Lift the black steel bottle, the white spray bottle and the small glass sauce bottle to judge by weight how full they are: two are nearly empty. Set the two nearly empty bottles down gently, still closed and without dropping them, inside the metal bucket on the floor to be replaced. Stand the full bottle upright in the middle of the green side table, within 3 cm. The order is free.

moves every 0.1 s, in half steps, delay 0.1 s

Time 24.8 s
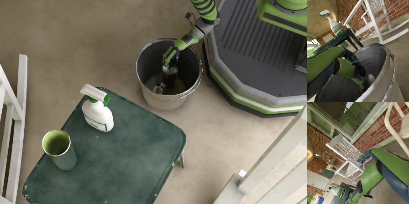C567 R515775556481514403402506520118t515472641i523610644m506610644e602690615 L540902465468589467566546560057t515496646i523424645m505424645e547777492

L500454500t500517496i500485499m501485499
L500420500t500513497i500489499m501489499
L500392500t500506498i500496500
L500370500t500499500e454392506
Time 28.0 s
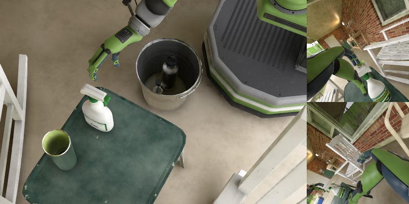C567 R515775556481514403402506520118t515472641i523610644m506610644e602690615 L478775385469590469564544563082t515507644i523410644m506410644e559653425

L452468434
L470480458
L486488479502500500500
hold
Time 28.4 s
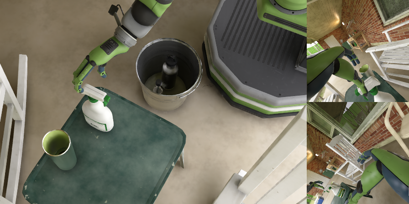C567 R515775556481514403402506520118t515472641i523610644m506610644e602690615 L472771377469590469564544563082t515507644i523410644m506410644e559654423

hold
hold
hold
hold
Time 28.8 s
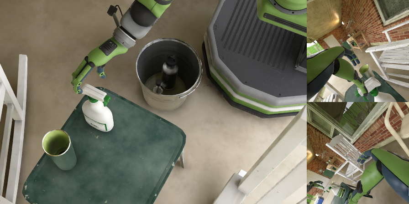C567 R515775556481514403402506520118t515472641i523610644m506610644e602690615 L472771377469590470564543563082t515507644i523410644m506410644e559654423

L502500500
hold
hold
hold
